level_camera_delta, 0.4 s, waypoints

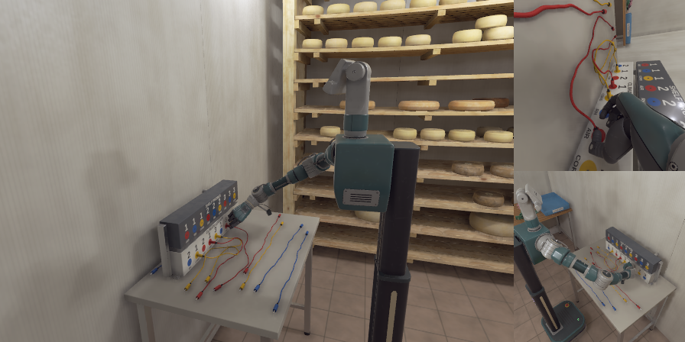R -147 691 1431, -65 72 23, -33 0 -94, 11, tips 18 28 107, 18 66 108, 6 43 72, -10 40 63, -22 39 56. Base. Camera 733, -1 27 96, 100 2 0

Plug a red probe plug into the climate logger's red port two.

R553476493500523500502t500499500i499502500m500501502r500500503l500500503 B500500499
